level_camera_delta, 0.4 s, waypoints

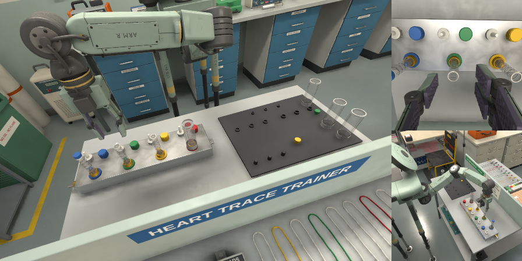R -275 324 344, 0 100 -1, 96 0 27, 50. Base. Camera 521, -8 71 70, 99 11 0

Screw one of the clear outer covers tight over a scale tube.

R640503554501475500500 B500500500
